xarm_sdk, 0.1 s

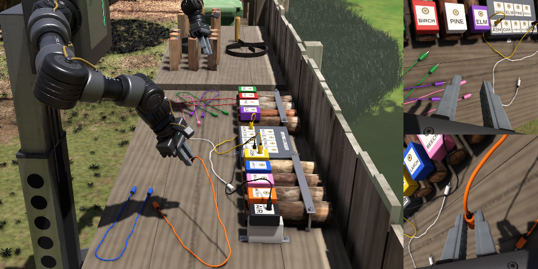R 464 -346 1030, 42 30 -86, -29 -85 -44, 12. L 475 403 1146, 34 -41 -85, -32 -90 31, 27. Base. Camera 589 -1634 1701, -6 91 -42, 100 7 0
right.set_servo_cartesian([463.9, -346.0, 1030.5, -152.9, -15.9, -26.8])
right.set_gripper_position(91)
left.set_servo_cartesian([475.5, 402.6, 1146.3, 160.2, -25.7, -10.8])
left.set_gripper_position(211)
base.move(0.0, 0.0, 0.0)

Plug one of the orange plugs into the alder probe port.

right.set_servo_cartesian([479.8, -356.3, 1046.1, -156.0, -30.4, -21.0])
right.set_gripper_position(0)
left.set_servo_cartesian([475.7, 402.7, 1146.2, 160.2, -25.6, -10.8])
